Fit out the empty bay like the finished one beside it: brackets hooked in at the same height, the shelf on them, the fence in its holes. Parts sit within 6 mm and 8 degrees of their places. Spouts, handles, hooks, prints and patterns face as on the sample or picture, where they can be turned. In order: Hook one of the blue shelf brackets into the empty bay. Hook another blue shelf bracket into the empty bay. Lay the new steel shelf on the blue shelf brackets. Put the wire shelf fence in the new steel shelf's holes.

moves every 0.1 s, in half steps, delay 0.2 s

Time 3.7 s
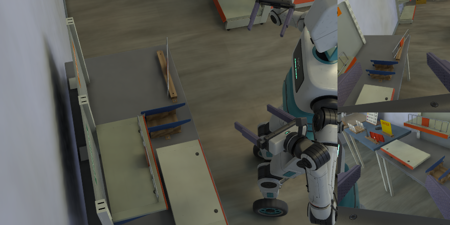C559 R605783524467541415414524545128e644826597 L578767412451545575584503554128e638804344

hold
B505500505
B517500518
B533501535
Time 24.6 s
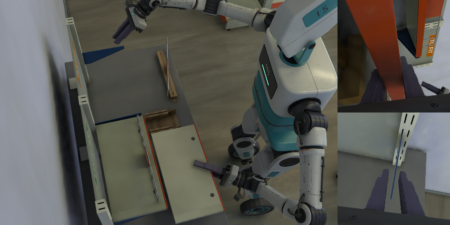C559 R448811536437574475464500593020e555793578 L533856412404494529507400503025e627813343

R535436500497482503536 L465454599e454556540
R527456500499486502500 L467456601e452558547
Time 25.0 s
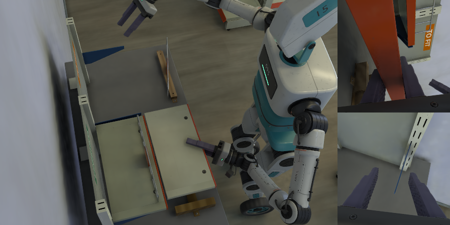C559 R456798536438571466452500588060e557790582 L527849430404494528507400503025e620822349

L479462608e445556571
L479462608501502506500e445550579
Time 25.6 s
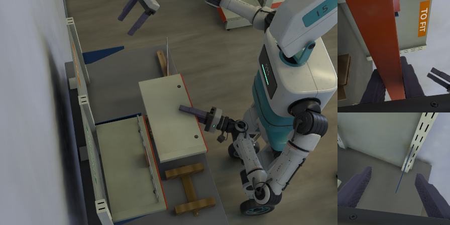C559 R458794536439571464449500586086e557788582 L518837467404494529507400502025e600841378

L478454602e452510596
L475450601e456502597
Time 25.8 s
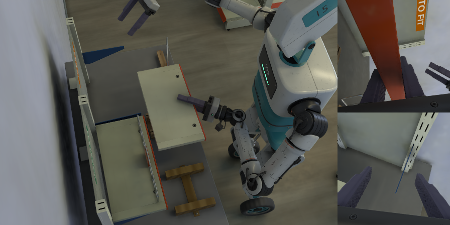C559 R458794536439571464449500586086e557788582 L516834476404494528507400502025e597843383

R502500500500498500500 L468452594499502504500e457492591
L456456581e458482580
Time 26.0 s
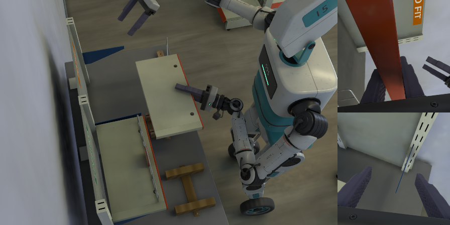C559 R458794536439571464449500586086e557788582 L513829489404494528507400502025e590844400

R502498500 L436464557e459474560
L411472532e458466537
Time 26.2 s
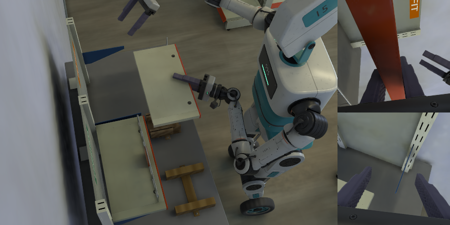C559 R458794536439571464449500586086e557788582 L510825497404494529507400502025e587843405

L395478509e458462521
L393486491e461462510
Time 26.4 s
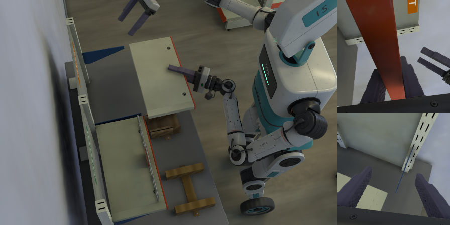C559 R458794536439571463448500586086e557788582 L501821505405494529507400502025e581839414

L394492479e466464504
L393496469e467464502
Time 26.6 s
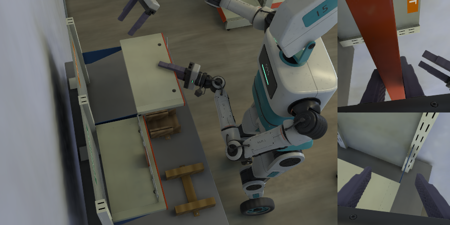C559 R458794536439571463448500586086e557788582 L492820505405494530507400502025e579837414

L396498464e470466505
L401498465e474466511
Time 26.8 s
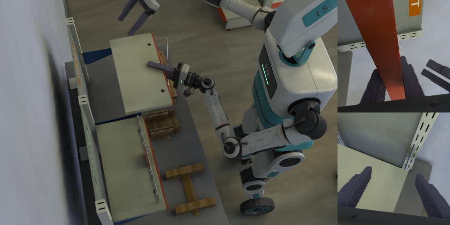C559 R458794536439571463448500586086e557788582 L481820504405494530507400502025e575833415

L416498469e477468514
L438496476
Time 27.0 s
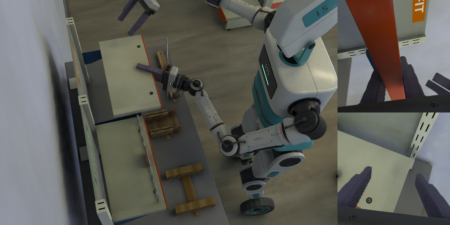C559 R458794536439571463448500586086e557788582 L466820499405494530507400502025e570827416

L465496484
L486494493
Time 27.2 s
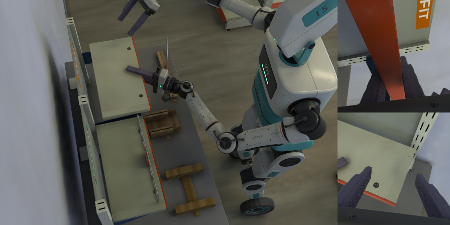C559 R458794536439571464448500586086e557788582 L459820497405494530507400502025e569825417

hold
hold
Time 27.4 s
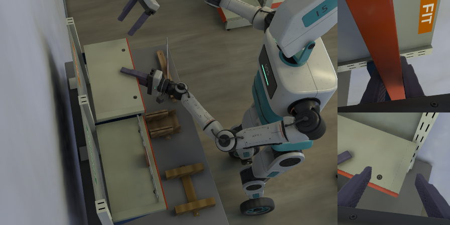C559 R458794536439571463448500586086e557788582 L455821496405494529507400502025e568823418

hold
L501494498498500507500
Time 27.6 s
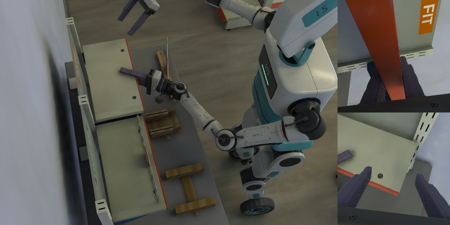C559 R458794536439571463448500586086e557788582 L454821496405494529507400502025e568823418

hold
R504498499
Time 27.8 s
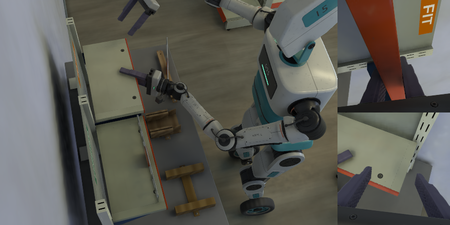C559 R458794536439571463448500586086e557788582 L454821495405494529507400502025e568823418

hold
R504498501
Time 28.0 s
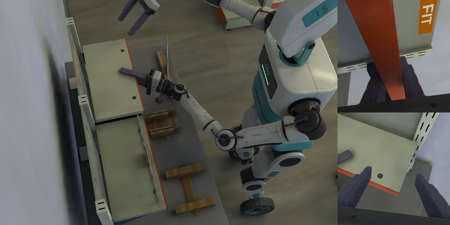C559 R458794536439571463448500586086e557788582 L454821495405493529508400502025e568823418

hold
L502492500499500506500
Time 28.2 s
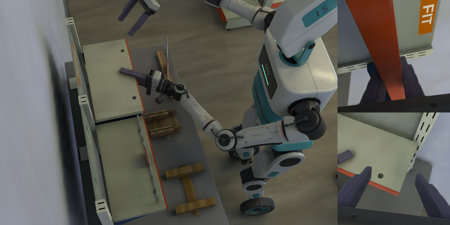C559 R458794536439571463448500586086e557788582 L454821495405493529508400502025e568823418

R504500501 L502494500
R515514502499504496500 L502504500
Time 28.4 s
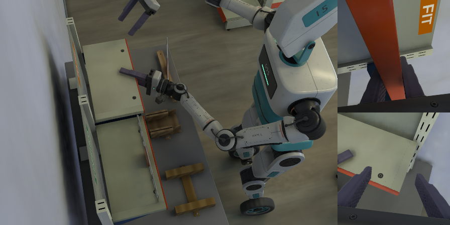C559 R458794536439571463448500586086e558788583 L454821495405493529508400502025e568823418

R530530505500506492500 L500512498
R551550508501510487500 L500516498
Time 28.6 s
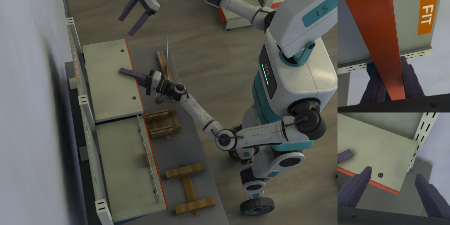C559 R458795536440571464449500586086e558789583 L454821495405492529509400502025e568824419

R566566510500512482500 L500512500497498505500
R575574512499516480500 L502508501
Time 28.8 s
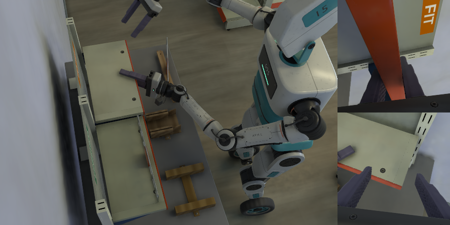C559 R464801537442574466452503588086e561791586 L454824495405492529509400502025e568824419

R578578514499516480500 L502508501
R577580512501518479500
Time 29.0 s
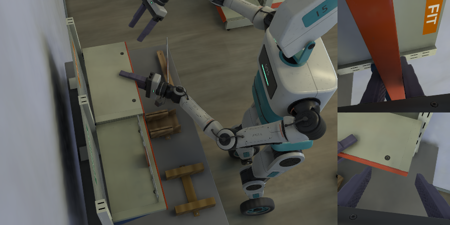C559 R472809538446578469458506591086e566793591 L454826495405492529509400503025e569825420

R577580512501520479500
R578578514502522483500
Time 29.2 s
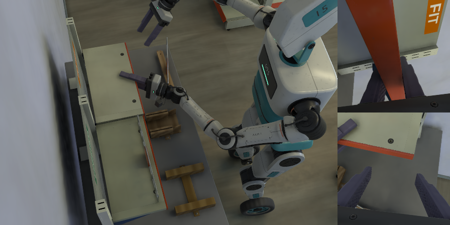C559 R480818539449582473465509593086e572795595 L454827495405492529509400503025e569825421

R578578514503522487500
R576576514504522493500
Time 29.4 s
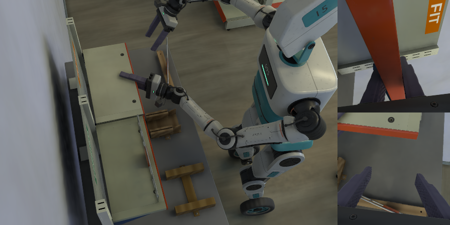C559 R488827541453585477474511596086e577796598 L454827495405492529509400503025e569825421

R571576513504520501500
R570576516507516511500
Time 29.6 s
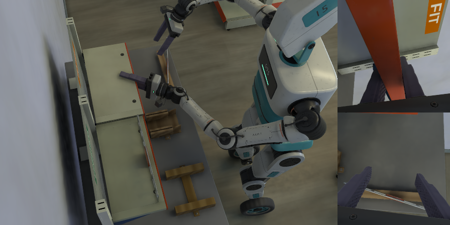C559 R495833542454587481480510597086e580796600 L454827495405492529509400503025e569825421

R565576515508514517500
R552574512509512518500
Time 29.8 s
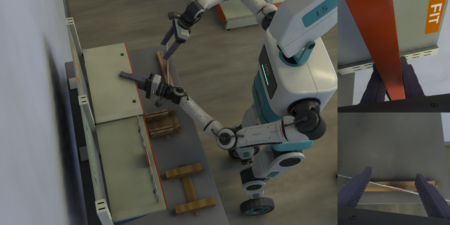C559 R504844544449585488488507599086e591793605 L454827495405492529509400503025e569825421

R537574509508510517500
R516560504505506511500 L502494500
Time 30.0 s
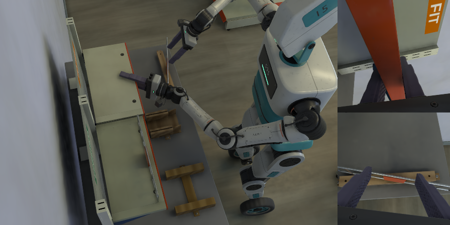C559 R509850545444583492492504600086e594791607 L454827495405492529509400503025e569825421

R497542503501502506500
R492520502
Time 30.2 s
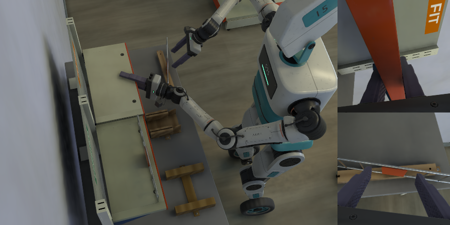C559 R512858545440580496495501600086e597791608 L454827495405492529509400503025e569825421

R498506500
hold
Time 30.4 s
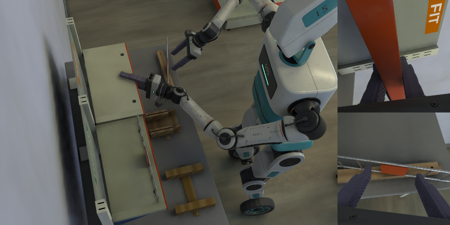C559 R511862546439579497495500600086e597793607 L454827495405492529509400503025e569825421

hold
hold
hold
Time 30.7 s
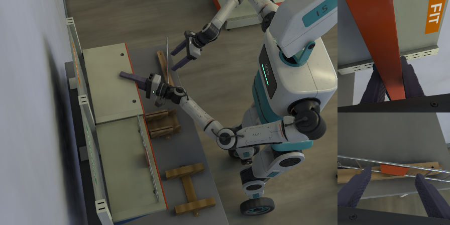C559 R511862546439579497495500600086e596794607 L454827495405492529509400503025e569825421

L504490499
L504488499
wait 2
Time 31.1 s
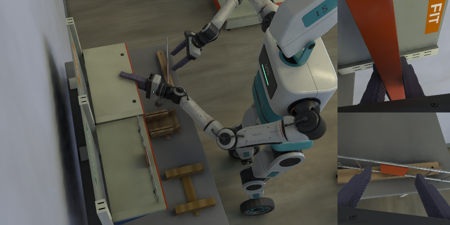C559 R511862546439579497495500600086e596794607 L454827495405492529509400503025e569825420

hold
R487514499 L502502500
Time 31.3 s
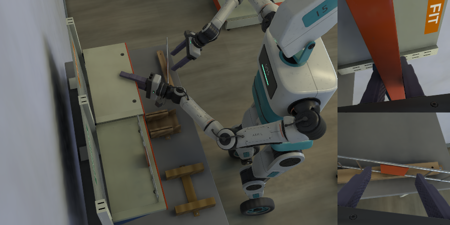C559 R511862546439579497495500600086e596794607 L454827495405492529509400503025e569825420

R472530497 L500510500
R466540496498500500500 L496512499
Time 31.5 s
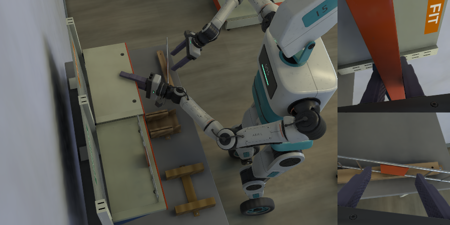C559 R510863546439579497495500600086e596795607 L454827495405492529509400503025e569825421

R468538497 L493504498
R475532500e482522486
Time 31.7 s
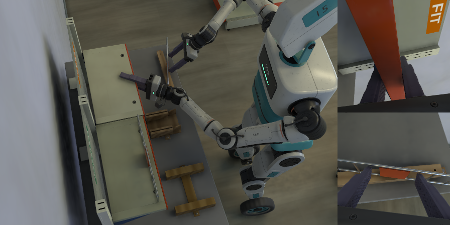C559 R507867545439579497495501600086e595797606 L454829495405492529509400503025e569825421

R481526498
R489514499
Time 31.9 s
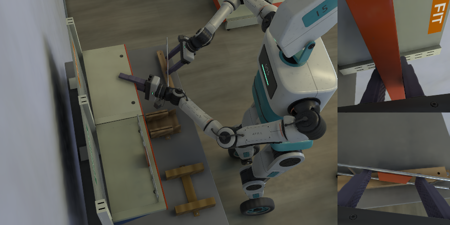C559 R504871545439579496495501600086e593801604 L453830495405492529509400503025e569825422

L501496498499500504500
hold
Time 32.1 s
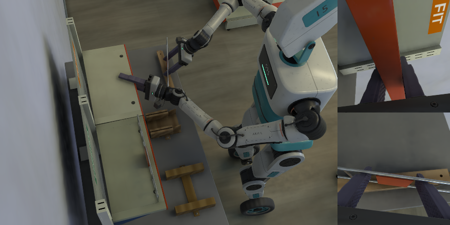C559 R502874545439579496495501600086e591803603 L453830495405492529509400503025e569825422

R500498500500500500462 L501498498500500500521
hold
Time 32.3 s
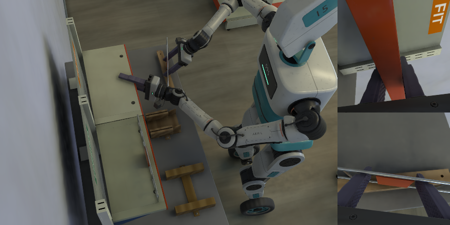C559 R502874545438579496495501600086e591803603 L453830495405492529509400503025e569825422

hold
L502498500
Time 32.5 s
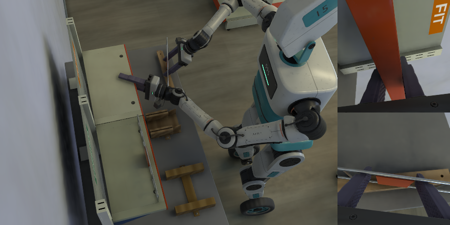C559 R502874545439579496495501600086e591803603 L453830495404493529508400502025e569825422

hold
hold
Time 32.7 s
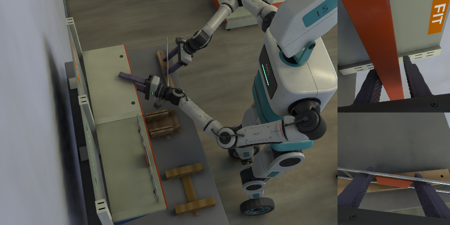C559 R502873545438579496495501600060e591803603 L453829495405492529509400503046e569825422

R500496500500500500490 L503504497
R500480500500500500490 L518502489
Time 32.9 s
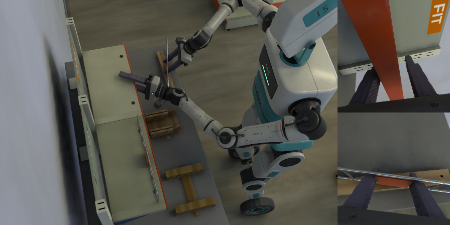C559 R502873545438579496495501600060e591803603 L453829495405492529509400503046e569825422

R500456498 L536502479
R493434489 L559502465
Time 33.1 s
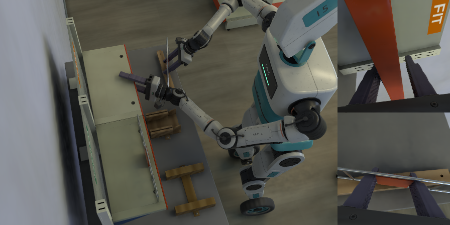C559 R502872545439579496495501600060e591803603 L454830494405492529509400503046e570826420

R486420475500498502500 L577502454e533536418
R472416455500494502500 L585502444e540532410
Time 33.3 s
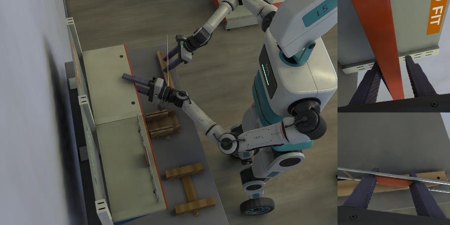C559 R502868545439579496495501600060e591802603 L458830491405493529509400503046e571828417

R463418441500492500500 L586502438e546526410
R459422434500492500500 L579500429e550520409
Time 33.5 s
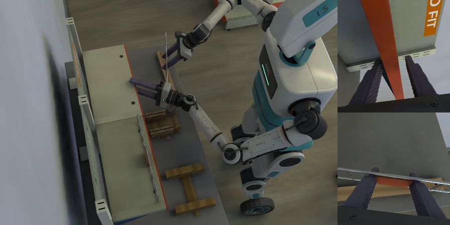C559 R500859541438579496494501600060e589801603 L467830486405493529508400503046e574832408

R458422432500490502500 L572500423e552510409
R458424432500490502500 L564498416500500502500e554502410
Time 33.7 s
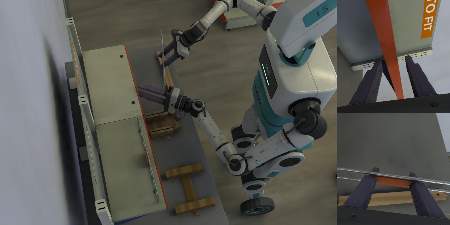C559 R495850535439579494491501600060e583803600 L476830479405493529508400503046e579835398

R458422432500492502500 L561496413e558494411
R458422432500492502500 L555496412e559488415
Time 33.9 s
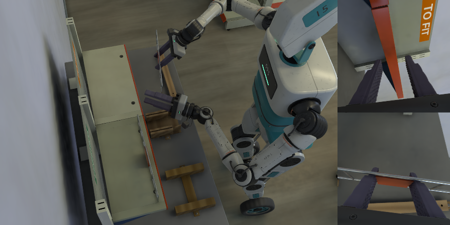C559 R491842527439579492487500599060e576805595 L484830470405493529508400503046e585836388

R458422432500490502500 L547496416e557482424
R460424431499490502500 L538498435e545482441
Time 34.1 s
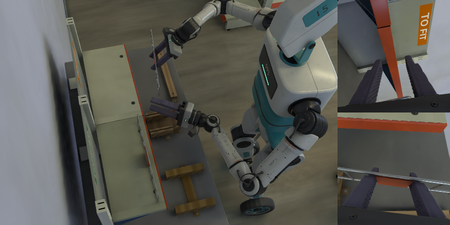C559 R485831518439579490483500599060e564804585 L492830458405493529509400503046e594835373

R459424434499492502500 L526498456
R457424434500492502500 L511498479
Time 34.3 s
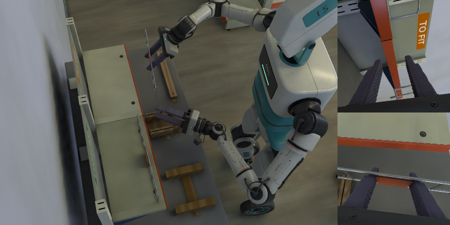C559 R481825512439578488480500598060e560803581 L495830452405493529509400503046e597834369

R451428434500492502500
R440442441500494502500 L500500498
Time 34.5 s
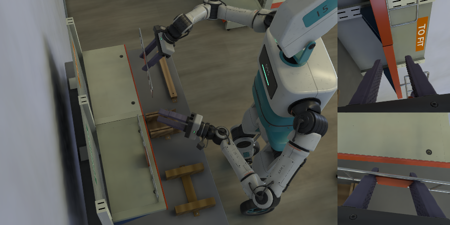C559 R477817505439578486478500597060e554800574 L497830448405492529509400503046e601832365

R434458448499494502500
R440478465
